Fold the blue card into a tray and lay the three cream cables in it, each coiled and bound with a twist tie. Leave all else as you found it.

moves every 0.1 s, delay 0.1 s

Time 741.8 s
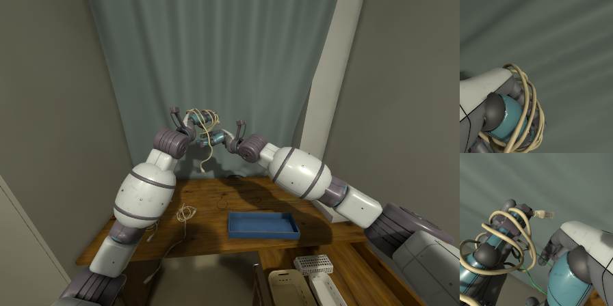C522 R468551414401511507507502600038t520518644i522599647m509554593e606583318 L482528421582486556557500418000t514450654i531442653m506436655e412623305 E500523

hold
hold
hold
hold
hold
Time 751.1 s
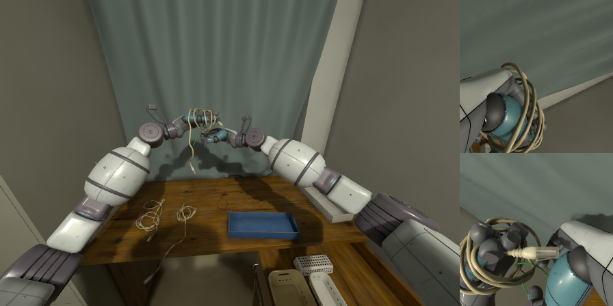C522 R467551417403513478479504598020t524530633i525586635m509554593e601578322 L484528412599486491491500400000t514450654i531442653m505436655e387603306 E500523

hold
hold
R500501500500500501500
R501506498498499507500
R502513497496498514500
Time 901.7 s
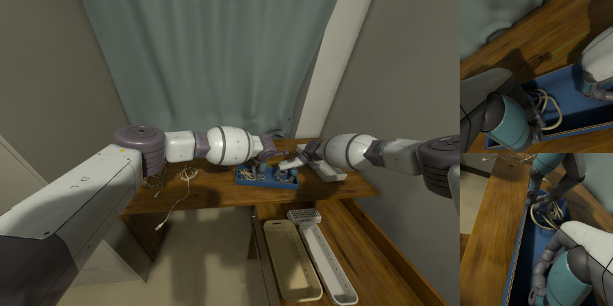C535 R577662406495599487407500536000t524549633i528565635m509556579e624553313 L538649402503598480514480403000t518452653i530439654m506438654e440559337 E500536

R516472504500499500500 L501496502
R520463505501497500500t501507496 L501494501t505488497i500508497m500504499
R519469501502495500500 L500496499
R518475499505492499500 L500498499t505487496i499508497
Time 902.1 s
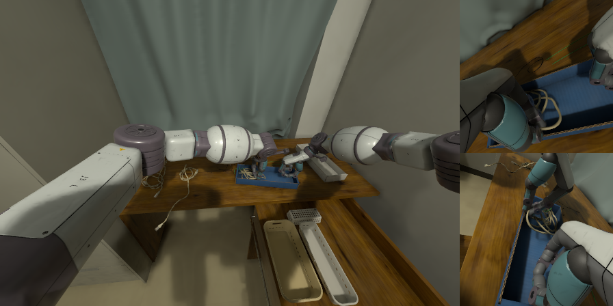C535 R582653407496599488406500534000t524550633i528565635m509556579e626549311 L538647402503598480514480403000t518452653i530439654m506438654e440558337 E500536

R518479498506489498500 Lm501504498
R518482497507487498500 Lt504486496i499509497
R517485497507487498500
R511491498504492499500t501504498i501496498m500501497
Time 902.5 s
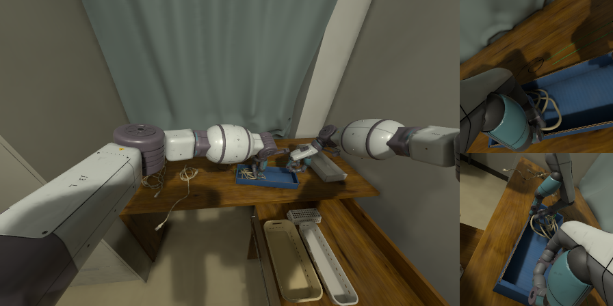C535 R591642407500600498402500518000t524549633i528565635m509556579e631544308 L538646402503598480514480403000t519452653i530440654m506438654e440558337 E500536

R503496499t500500499i500499499m500501499 Lt504484495i499509497m500505498
Rm500500503
Rm500499506
Rm500499506
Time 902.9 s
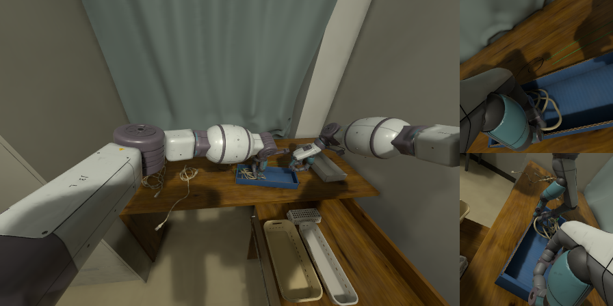C535 R592640407500600500401500513000t524548633i528565635m509556578e632543307 L538646402503598480514480403000t519452653i530439654m505438654e440558337 E500536

Rm500499504
hold
R499500499
Rm500500501
hold
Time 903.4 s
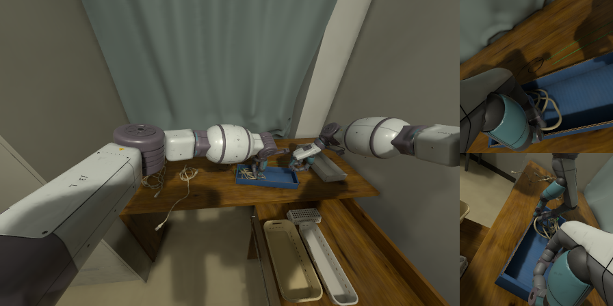C535 R592640407500600500401500513000t524548633i528565635m509555584e632543307 L538646402503598480514480403000t518452653i530439654m505438654e440558337 E500536

hold
Rt500500501i500501502m500500501
Rt501490511i498515513m499499514
Rt498470520i496538521m498512544
Rt498451519i500556516m497545564
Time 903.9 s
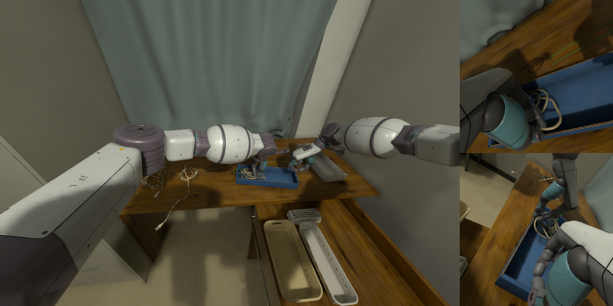C535 R592640406500600500401500513000t524543639i526573644m509553593e632543307 L538646402503598480514480403000t518452653i530439654m505438654e440558337 E500536

Rt495450509i503547505m498573553
Rt501469501i505527497m499564526
Rt500485498i504510498
Rt501493498m500513499
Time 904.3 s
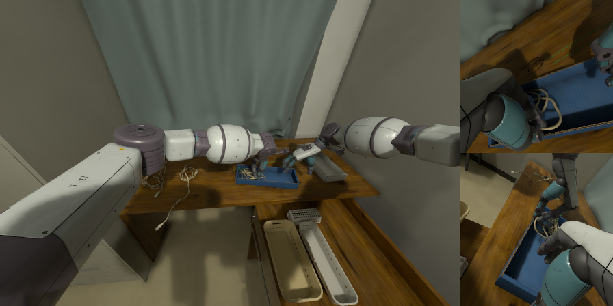C535 R592640406500600500401500513109t521493653i528626655m506617655e632543307 L538646402503598480514480403000t518452653i530439654m505438654e440558337 E500536

hold
hold
R500501500t500506502i500494501m500495500
Rt500510502i500490501m500491500
R500502500t500513501i500488500m500489500
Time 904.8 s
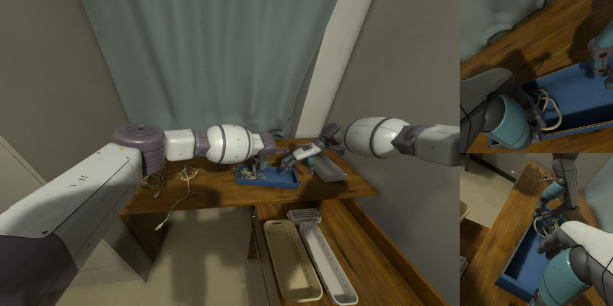C535 R592641406500600500401500513119t522487652i530628654m506629654e632543307 L538646402503598480514480403000t518452653i530439654m505438654e440558337 E500536

R500502500t500511500i500490500m500489500
R500502500t500509499i500490500m500489500
R500502500t500509500i500490500m500489500
R500502500t500510500i500489500m500489500
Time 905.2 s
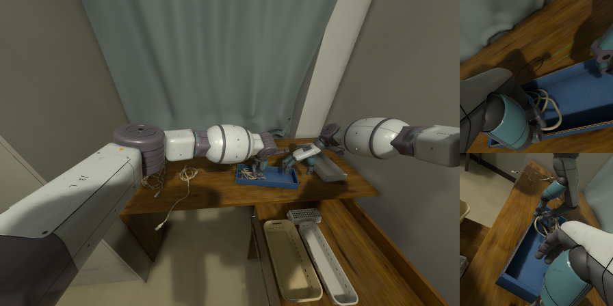C535 R592641406500600500401500513092t522502653i530613655m506615654e632544307 L538646402503598480514480403000t518452653i530439654m505438654e440558337 E500536

R500502500t500511500i500489500m500489500
Rt500511500i500489500m500489500
R500502500t500510500i500489500m500489500
R500502500t500510500i500489500m500489500
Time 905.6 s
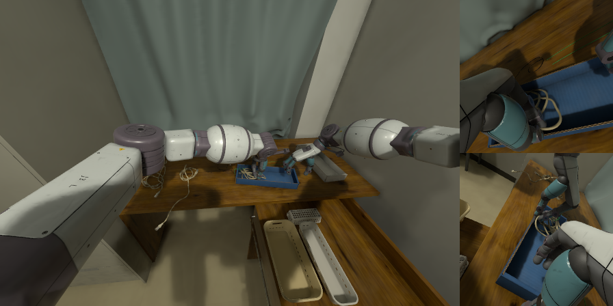C535 R592642406500600500401500513066t522514653i530599655m506601654e632544307 L538646402503598480514480403000t518452653i530439654m505438654e440558337 E500536

R500502500t500509500i500494500m500488500
R500502501t500509500i500495500m500495500
R500502500t500502500i500496500m500496500
R500502500t500503500m500498500
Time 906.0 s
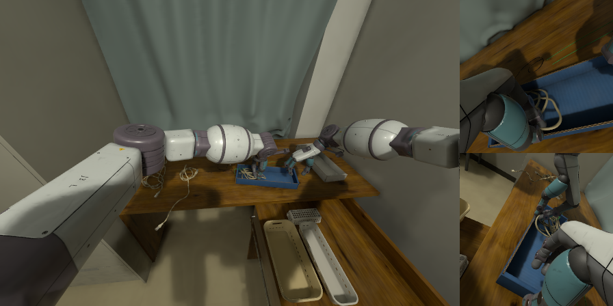C535 R592643406500600500401500513043t522525653i530589655m506588654e632545307 L538646402503598480514480403000t518452653i530439654m505438654e440558337 E500536

R500502500t500500499i500499500m500499500
R500502500t500507499i500497500m500498500
R500502500t500502500i500499500m500499500
R500502500t500503500i500497500
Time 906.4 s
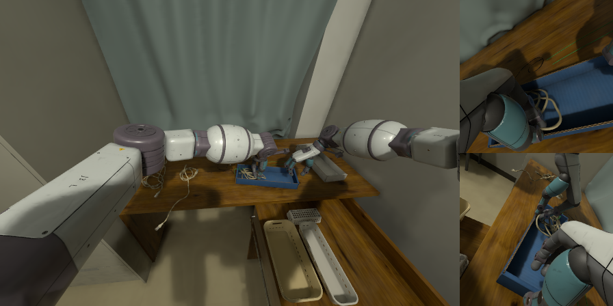C535 R592644406500600499401500513039t522527653i530586655m506587654e632545307 L538646402503598480514480403000t518452653i530439654m505438654e440558337 E500536

R500502500t500499501i500501500
R500504500m500501500e498499502
R500507500
R500509500
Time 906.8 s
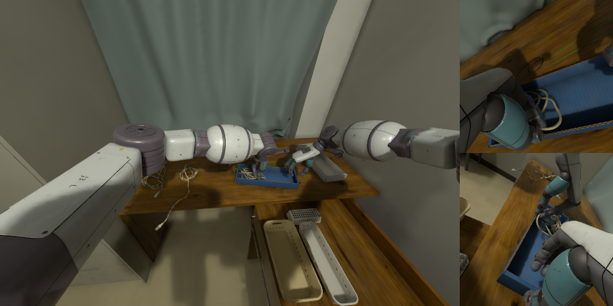C535 R592644406500600500401500513035t522530653i530585655m506586654e631545307 L538646402503598480514480403000t518452653i530439654m505438654e440558337 E500536

R500509500
R500508500
R500507500
R500507500
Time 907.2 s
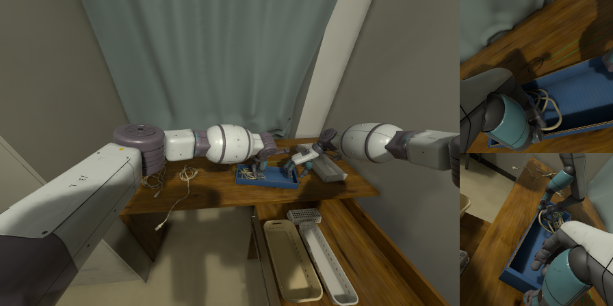C535 R592648406500600499401500513036t522529654i530586655m506587654e631547308 L538646402503598480514480403000t518452653i530439654m505438654e440558337 E500536

R500508500
R500509500
R500508500
R500505500
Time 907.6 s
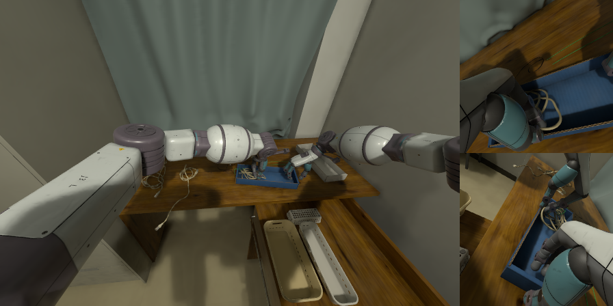C535 R592651406500600499401500513036t522529654i530586655m506587654e630549309 L538646402503598480514480403000t518452653i530439654m505438654e440558337 E500536

hold
hold
Rt500505500i500497500m500497500
Rt500506500i500495500m500495500
Rt500506500i500495500
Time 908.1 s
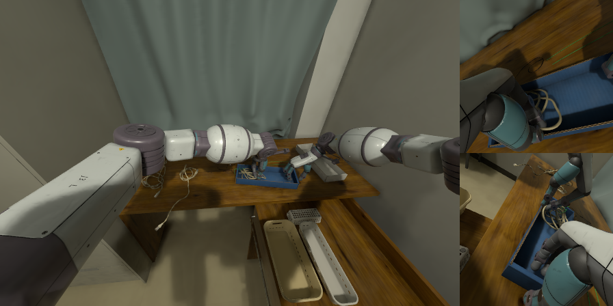C535 R592653406500600500401500513035t522530654i530585655m506586654e630550309 L538646402503598480514480403000t518452653i530439654m505438654e440558337 E500536

Rt500505500i500495500m500495500
Rt500505500i500495500m500495500
Rt499505500i500495500m500495500
Rt499505500i500495500m500495500
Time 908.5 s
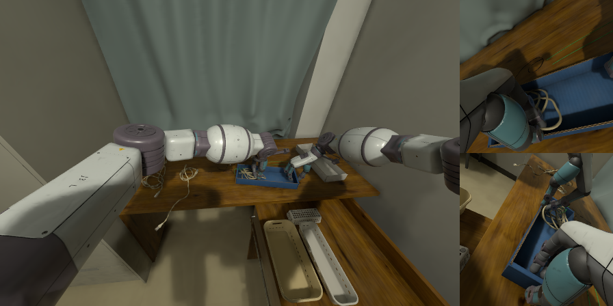C535 R592653406500600500401500513022t522537654i530579655m506580654e630550309 L538646402503598480514480403000t518452653i530439654m505438654e440558337 E500536

Rt500505500i500495500m500495500
Rt500500499i500495500m500495500
Ri500494500m500495500
Ri500494500m500495500
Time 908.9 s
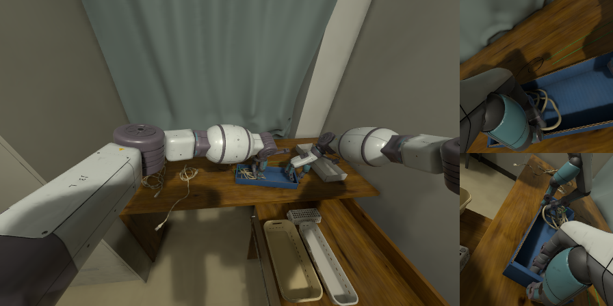C535 R592653406500600500401500513011t521542654i530573655m506574654e630550309 L538646402503598480514480403000t518452653i530439654m505438654e440558337 E500536

Rt500499500i500494500m500495500
Ri500499500m500495500
Ri500498499m500498500
Rt501507499i500495498m500499499
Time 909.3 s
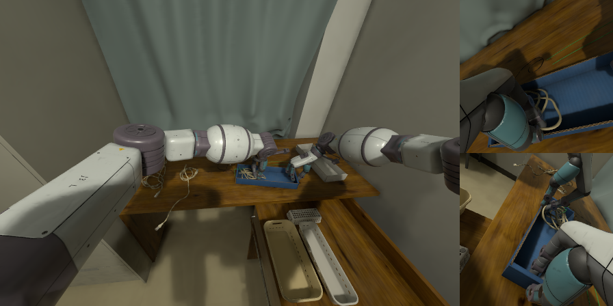C535 R592653406500600500401500513008t521539653i530568655m506568655e630550309 L538646402503598480514480403000t518452653i530439654m505438654e440558337 E500536

Rt501513497i500491497m500498498
Rt502517495i499489496m500496497
Ri499489496
Rt501516495i499488496m500495498
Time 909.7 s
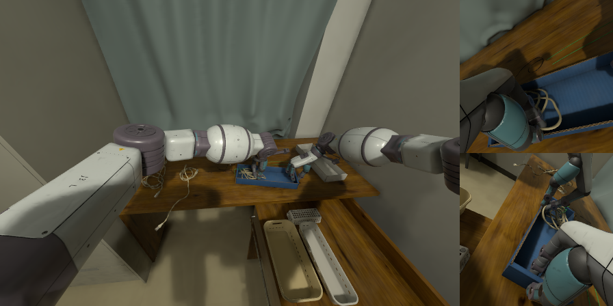C535 R592653406500600500401500513005t521542653i530567655m506568654e630550309 L538646402503598480514480403000t518452653i530439654m505438654e440558337 E500536

hold
hold
Rt502516495
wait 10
R499500498500498500500 L500500498
R498500496500497500500 L501500496
R497500495500497500500 L501500496500499500500
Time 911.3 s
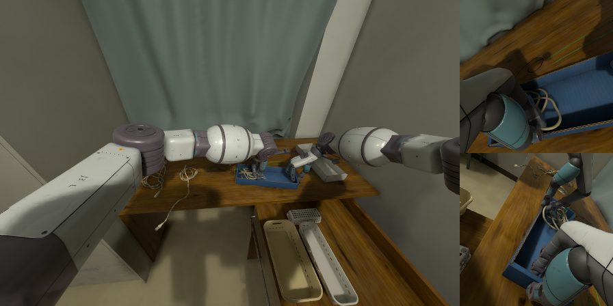C535 R592653406500600499401500511005t521542653i530566655m506567654e630550309 L538646402503598480514480403000t518452653i530439654m505438654e440558337 E500536

R497500495501497500500 L502500496
R497500495501496500500 L502501495
R497500495500496500500 L502501495
R497500496500496500500 L501500496500499500500
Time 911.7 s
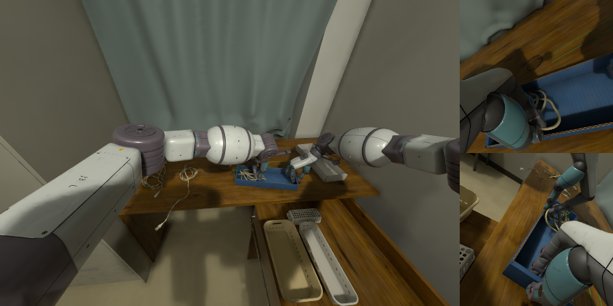C535 R591653404500600500400500507005t522542653i530566655m506566654e630549308 L539647400503598480515480403000t518452653i530439654m505438654e440558337 E500536

R497500496500497500500 L502500496
R497500495500497500500 L502500495
R497500495500496500500 L502500495
R496500495500496500500t500517495m500498499 L501500496500499500500
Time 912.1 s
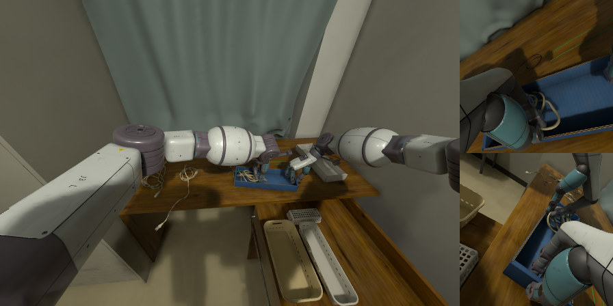C535 R590653402500600500400500503004t522541653i530567655m506566654e631549308 L540647398503598480516480403000t518452653i530439654m505438654e440558337 E500536

R496500495500497500500 L501500496
R497500495500497499500 L502501495
R497500496500496499500 L502501496
L501500497
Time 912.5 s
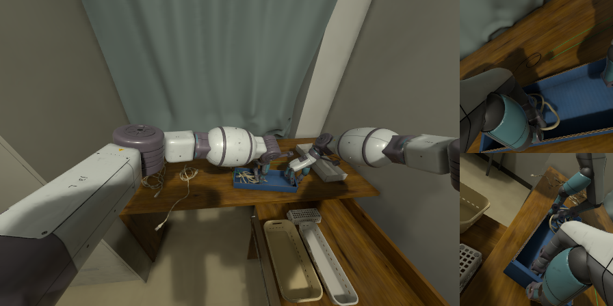C535 R588653400500600500400500498005t522541653i530567655m506566654e631549308 L540647396503598480517480404000t518452653i530439654m505438654e439558337 E500536

R499501499 L500500499e501496500
hold
hold
L500501500499499500500
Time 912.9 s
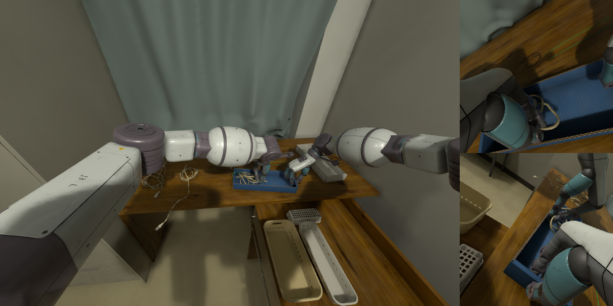C535 R588653400501600500400501496005t522541653i530567655m506566654e631549308 L540647396503598480517480404000t518452653i530439654m505438654e440558337 E500536

hold
Rt499517495i500487495 L500499500500500500500
hold
L502500501500496499500
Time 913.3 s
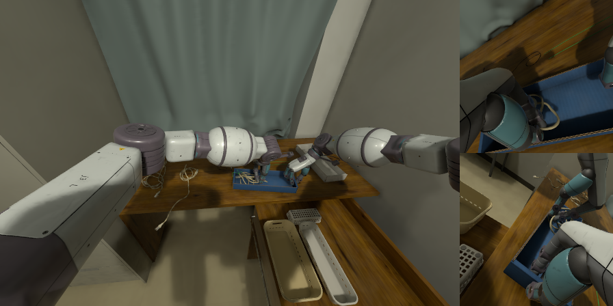C535 R588653400501600500400501496005t522541653i530567655m506566654e631549308 L540647396503598480518479404000t518452653i530439654m505438654e440558337 E500536

L504501503500489496500
L506501503500484495500
L506502503500482495500
L506501503500482495500
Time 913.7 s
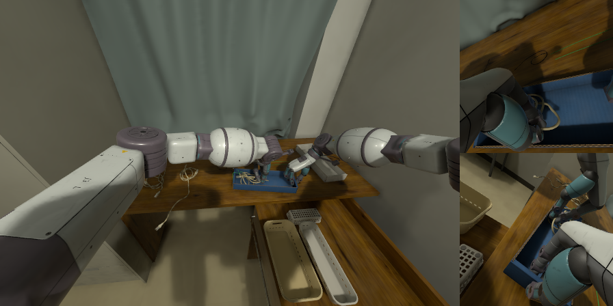C535 R588653400501600500400501497005t522541653i531567655m506566654e631549308 L543647397512597481532478408000t518452653i530439654m505438654e441560337 E500536

L506501503500482495500e506505499
L506501503501483494500e507504500
Rt498517494m501499500 L507502502501483494500
L506501502500483495500
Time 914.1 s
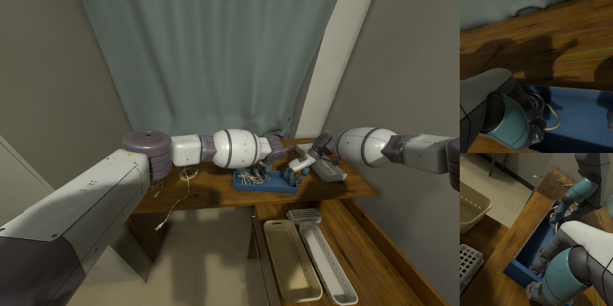C535 R588653400501600500400501496004t522541653i531567655m506566654e631549308 L545647398523596485551475417000t518452653i530439654m505438654e444562336 E500536

L506501502500483495500
L506501503500482495500
L507502502500482495500
L506502502500487496500e507503499
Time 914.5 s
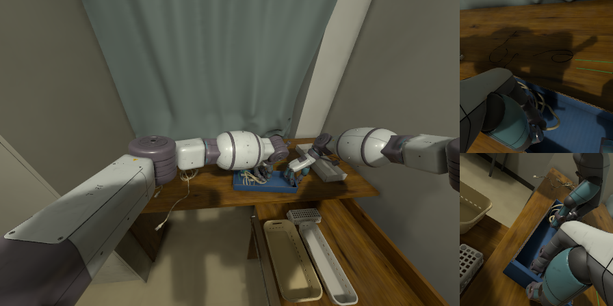C535 R588653400501600500400501496005t522542653i531567655m506566654e631549308 L548648399534594494570470435000t518452653i530439654m505438654e447566336 E500536

hold
hold
L499500500500500500500
hold
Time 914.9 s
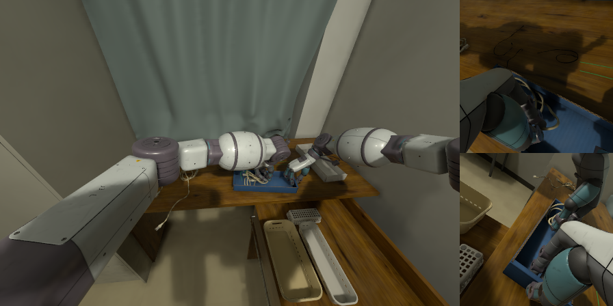C535 R588653400501600500400501496005t522542653i531567655m506566654e631549308 L550648400537593497574468441000t518452653i530439654m505438654e449567336 E500536

hold
hold
L499505500
L497510500
L495513500
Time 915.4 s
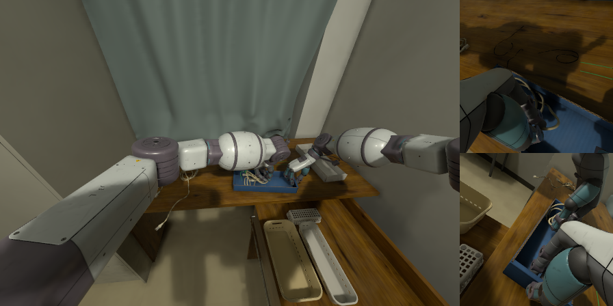C535 R588653400501600500400501496005t522542653i531567655m506566654e631549308 L550648400537593497574468441000t518452653i530439654m505438654e449567336 E500536

L494512501
L494511501
L494510500
L493508500
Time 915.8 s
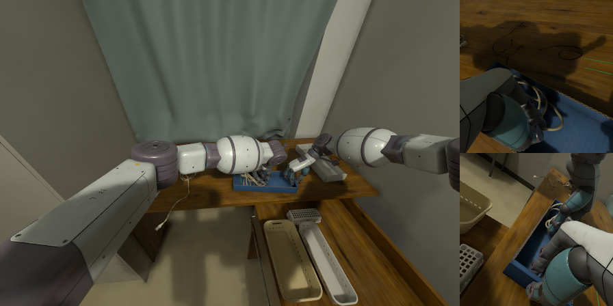C535 R588653400501600500400501496005t522542653i531567655m506566654e631549308 L547653400537593497574468441000t518452653i530439654m505438654e447570335 E500536

L491507501
L490506502
L490505501t504485495
L493503501t504491497i499503499m501500499
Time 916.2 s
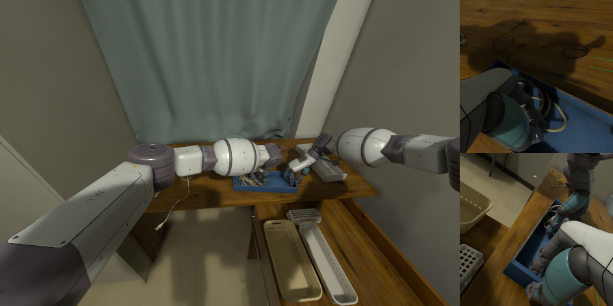C535 R588653400501600500400501496005t522542653i531567655m506566654e631549308 L544656400537593497574468441000t518452653i530439654m505438654e444572335 E500536

Lt503501499i500492500m500491500
Lt503508500i500484501m500485500
Rt497517494i498486494m499500500 Lt503510500i500482501m500484500
Lt502509500i500486499m500485501
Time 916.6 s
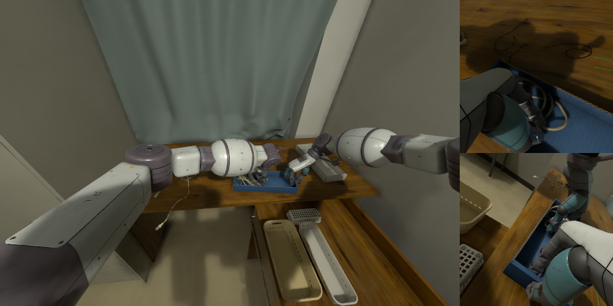C535 R588653400500600500400500496005t522542653i531567655m506566654e631549308 L542657400537593497574468441000t520454653i530433655m506434653e443572335 E500536

Lt501506500i499490499m500486503
Lm500488503
Lt501499500i499494500m500490503
Rt499516495i500486495m501498500 Lt501492499i500501500m500496502
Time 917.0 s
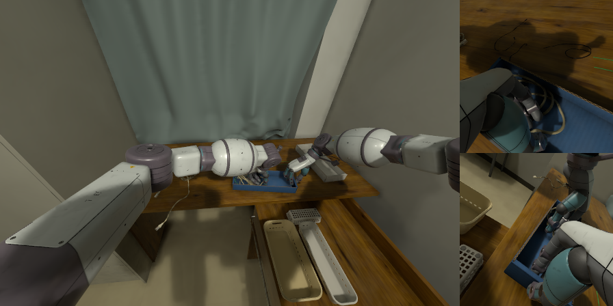C535 R587653400500600500400500496005t521542653i529568655m505567654e631549308 L543656400537593497574468441020t521464653i530421653m506426652e443572335 E500536

Lt501486497i500506499m500499501
Lt501485496i500508499m500500501
hold
Lt500495499i500503500
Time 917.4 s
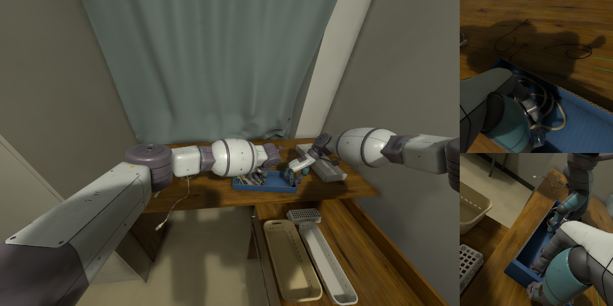C535 R587653400500600500400500496005t521542653i529568655m506567655e631549308 L542656400537593497574469441006t523453651i529426652m506428651e443572335 E500536

Lm500498501
Lm500498502
L500501501t500500501i500500501
L500496500t499502501i500499501e499495501
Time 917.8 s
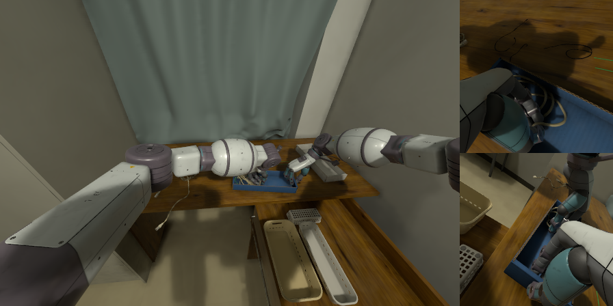C535 R588653400500600500400500496005t521542653i529568655m506567655e631549308 L542656400537593497574469441001t523450650i529428652m506428651e443572335 E500536

L500490500t499503501i500498501e498492502
L500486501m500498502e497491502
L500485501t500502501e497492502
L499484500501501500500t500502501i500499501e495491502
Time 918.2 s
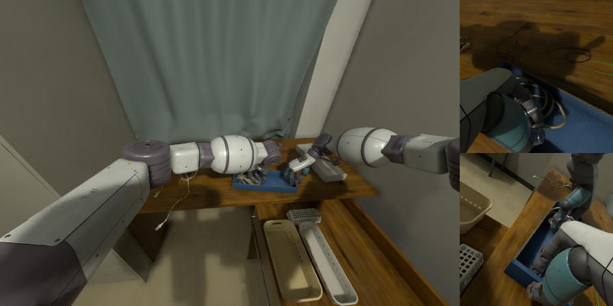C535 R588653400500600500400500496005t521542653i529568655m506567655e631549308 L542652400537593497574469441006t522453652i529426654m506427654e442569335 E500536

L497484500502503501500t500502501i500498501e493490501
L493483501502505501500i500499500e489488501
L491482501503507501500
L488482500504510502500
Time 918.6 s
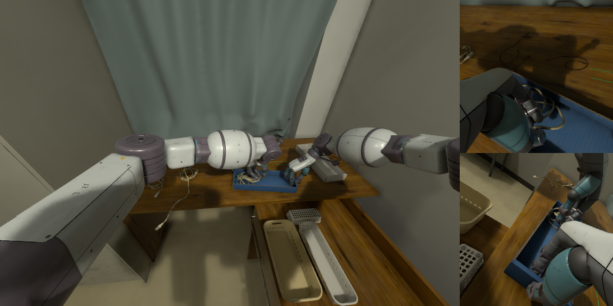C535 R588653400500600500400500496005t521542653i529568655m506566655e631549308 L540645401536593498571471436009t522455653i530425654m506427654e439565336 E500536

L485480500505512503500
L483479501506513503500
L481479501507514503500t500506500i500498500m500496500
L480478501508515503500i500498500e469480497
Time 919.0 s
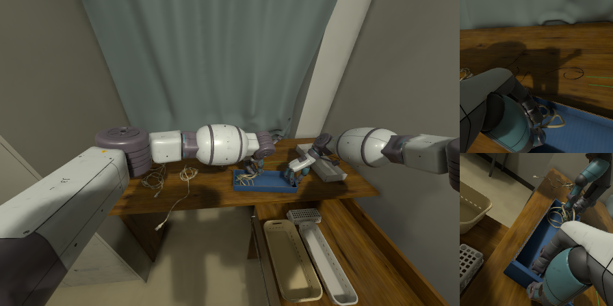C535 R588653400500600500400500496005t521542653i529567655m506567655e631549308 L534637401532595499560480423010t522456653i530425654m506426654e430559336 E500536

L480479500507516503500i500498501e469479496
L480478500507516503500e469481494
L480478501507516503500e469483493
L480478501507515503500e468484491
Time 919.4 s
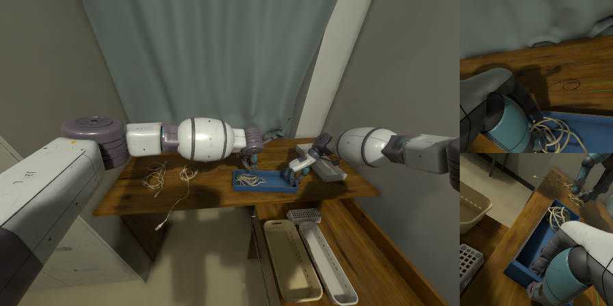C535 R588653400501600500400501496005t521542653i529567655m506567655e631549308 L525627401527596504541492409018t521461653i530422655m506422654e417551334 E500536

L481481500507514503500e472486491
L488487500505509502500
L495496500
hold
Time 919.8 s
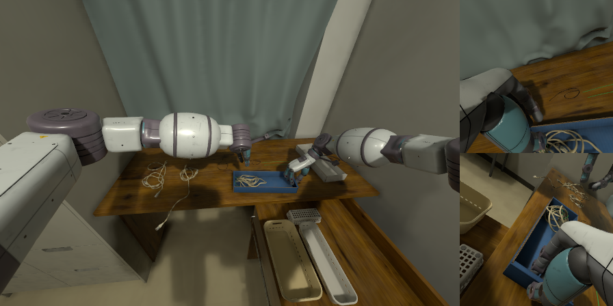C535 R588653400501600500400501496005t521542653i529567655m506567655e631549308 L519621402525597507526501403018t521461653i530422655m506422654e407545331 E500536

hold
hold
hold
Rt500508498i500493498m500499499 L490498492500495499500t500504500i500496499m500496500
